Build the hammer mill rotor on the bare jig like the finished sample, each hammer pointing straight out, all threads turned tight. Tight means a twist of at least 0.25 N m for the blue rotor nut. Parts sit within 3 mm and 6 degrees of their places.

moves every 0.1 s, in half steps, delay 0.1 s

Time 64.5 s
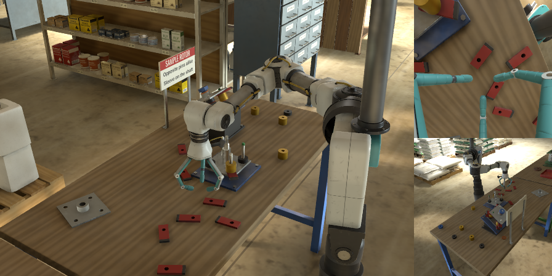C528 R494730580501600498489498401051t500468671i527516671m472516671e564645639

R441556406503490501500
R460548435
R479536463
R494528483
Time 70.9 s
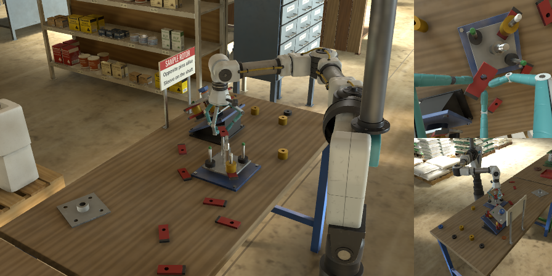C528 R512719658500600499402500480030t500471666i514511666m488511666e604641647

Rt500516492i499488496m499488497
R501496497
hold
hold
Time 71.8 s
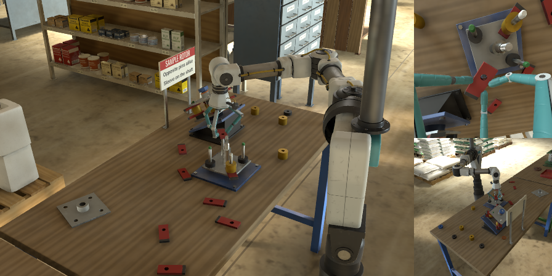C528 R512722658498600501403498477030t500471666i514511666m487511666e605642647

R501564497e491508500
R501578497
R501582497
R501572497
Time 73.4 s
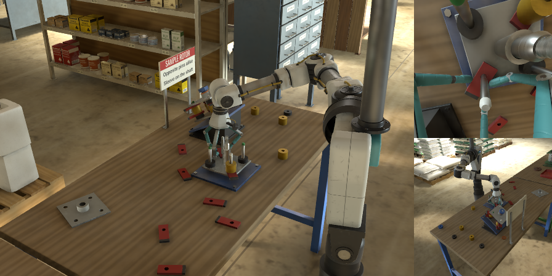C528 R512742658498600501403498476034t500468671i516512666m486512666e602645647

R501406497t500496514i509504503m490504500
R506376499t500496508i509504505m489504505
R521362501t500499500i508503504m491503505
R543368501t500502492
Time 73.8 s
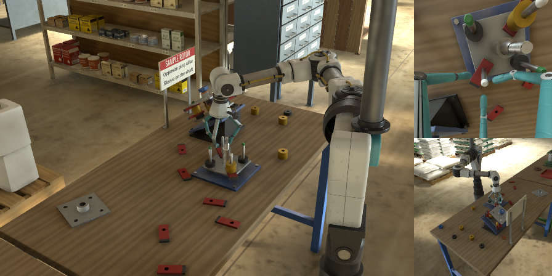C528 R512728658497600501403498476051t500464684i525516670m475516669e605643647

R578406503499502498500t500504490m498500501
R608450506t500503491
R632498509
R647528511498502496500t500500498
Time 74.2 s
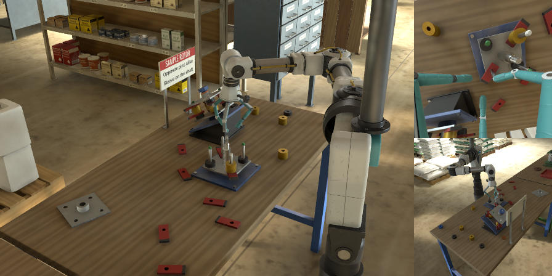C528 R524714659497600501403498477051t500468672i527516671m473516671e615640646

R653546510
R656554511e629508457
R655556509499502498500e628510448
R653558510499502498500e617508443
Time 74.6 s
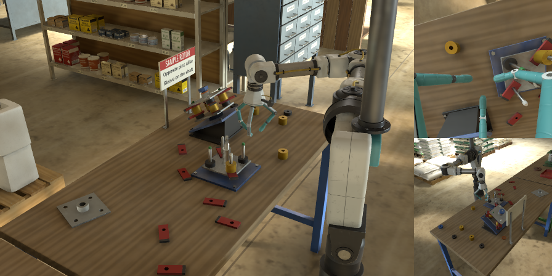C528 R548721661499600501403499478051t500468671i527516671m473516671e636640641

R648558508e609502440
R636560507e594496443
R604552506e565498456
R569546503
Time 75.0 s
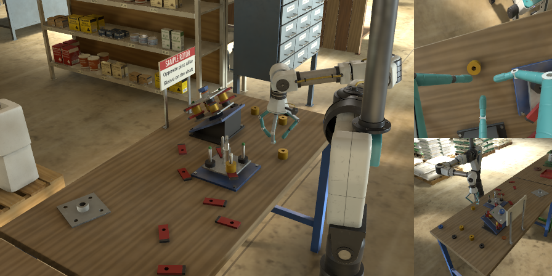C528 R571731663499600500402499478051t500468671i527516671m473516671e655641632

R536536500
R515524499
R508514498
hold
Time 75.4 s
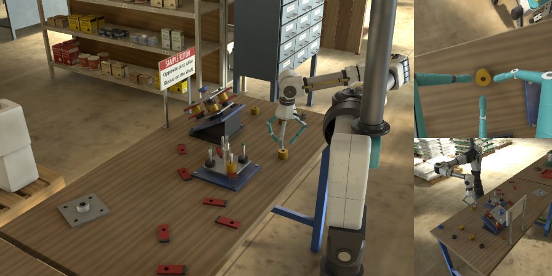C528 R577737664499600500402499478051t500468671i527516671m473516671e660641628

hold
R499498498
hold
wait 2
R498514496t500502496i499498496m502499496
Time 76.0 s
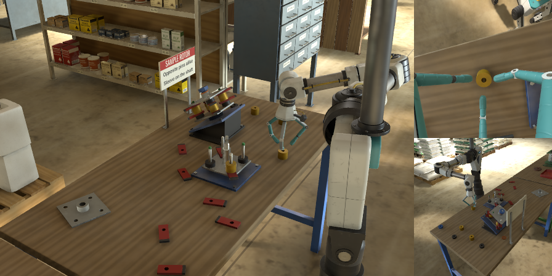C528 R577738664499600500402500478051t500468671i527516671m473516671e660641628

R497534495t500504498i496497498m504498498
R497554495t500501497i499499497m501499497
R498564496i500500499
R500560496t500499499
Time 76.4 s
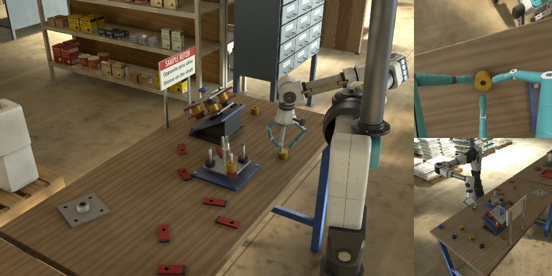C528 R577743664500600500402500479045t500471668i525514668m475514668e658641629

R501546497500500500500
R501528497
hold
hold
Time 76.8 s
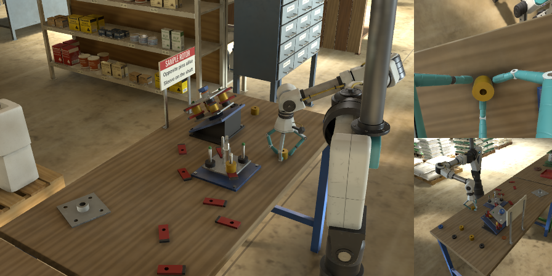C528 R577751664500600500402500479047t500470667i526515667m474515667e655641631

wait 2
Rt500505500i496498500m504498500
hold
Rt500505500i496498500m504498500
Rt500505500i496498500m504498500
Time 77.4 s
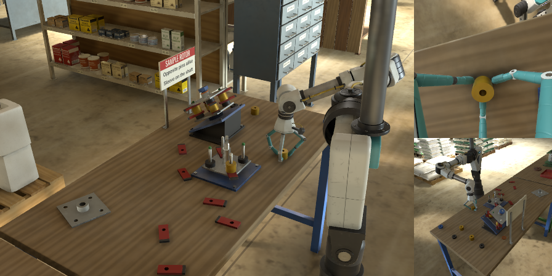C528 R577751664500600500402500479042t500473667i524514667m476514667e655641631

Rt500501500i496498500m504498500
Rt500499500i500499500m500500499
Rt500507496i493496496m507496496
Rt500514493i486492492m515491492
Rt500516491i483490490m518490490
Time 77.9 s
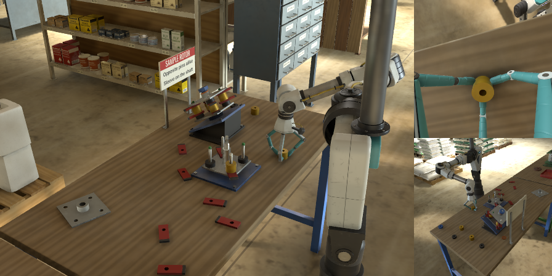C528 R577751664500600500402500479034t500477667i520512667m479512667e655641631

Rt500512494i486492493m514492493
R499486498t500511495
R498468496e506508495
R484440495
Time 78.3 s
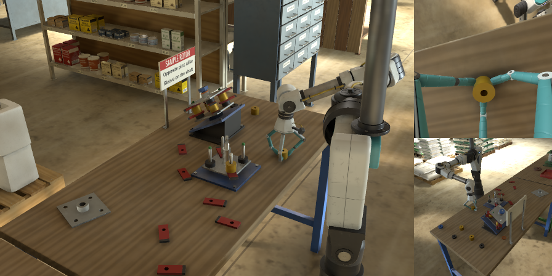C528 R577751664500600500402500479033t500478666i520512667m480512667e655641631

R461410490
R431390488t500512495i484490491m515490492
R403386482t500514493i482489489m517489490
R382392479t500515492i480488488m519488489
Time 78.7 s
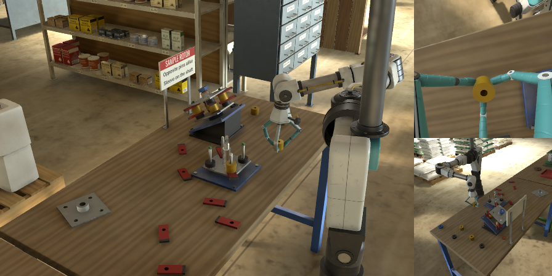C528 R570738663499600500402500479033t500478666i520512667m480512667e655641631

R369402477
R362410476
R359416473500502500500i479489488
R354422473e371498545
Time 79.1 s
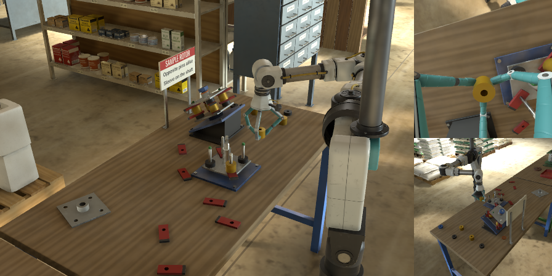C528 R550723659500600500402500479033t500479665i520512667m480512667e642642638

R351428472e364494542
R356446472e364492533
R370472474e375492523
R398498480
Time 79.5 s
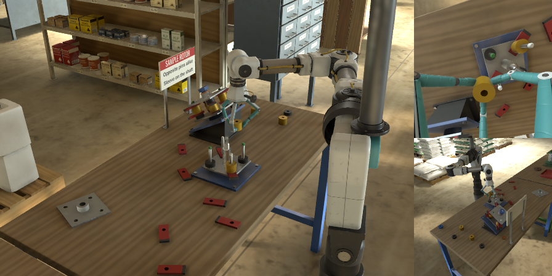C528 R526713655500600500402500479033t500479665i520512667m480512667e621642645

R435520486
R469528491
R488528495t500514494i479489487
R498518496
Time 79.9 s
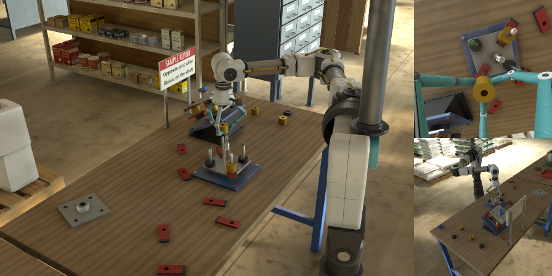C528 R515717653500600500402500479033t500479665i520512667m480512667e608642647

R501510497
hold
hold
hold
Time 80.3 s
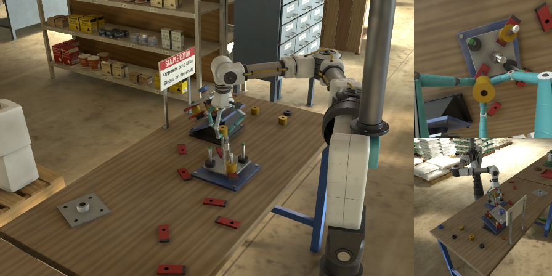C528 R515719653500600500402500479033t500479666i520512667m480512667e607642647

hold
R501504497498500505500
R504512498496500509500
R504520498
R504528498
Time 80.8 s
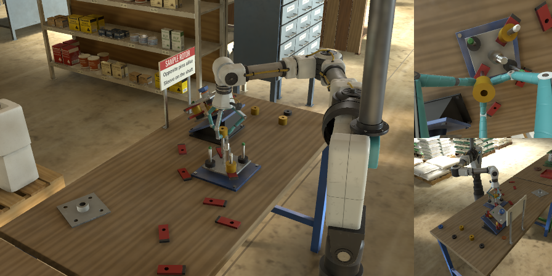C528 R515721653497600499402497479033t500479666i520512667m480512667e608642647

R501542497
R501556497
R501570497
R503572496
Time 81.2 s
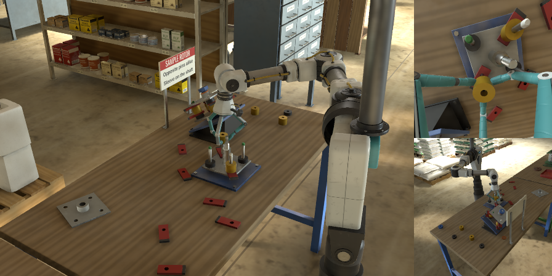C528 R515728653496600498402496479033t500479666i520512667m480512667e609644647

R503564496
R503548496
R501528497
hold
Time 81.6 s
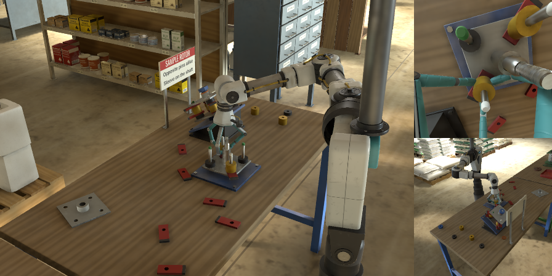C528 R515738653496600498402496479033t500479666i520512667m480512667e608646647

Rt500513494i478489486
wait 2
Rt500507497i488494494m510494495
Rt500501500i500500501m501500500
R501494497t500499500i501500500m499500500
R501490497t500498500i502500500m499501500
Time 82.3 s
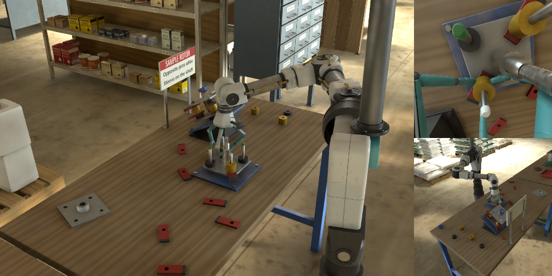C528 R515740653496600498402496479034t500478666i521513668m479513667e608646647

R501472497t500498500i501500500m499500500
R501444497t500498500i502501500m498501500
R500404496t500493505i506504504m494503504
R500374491i505503504
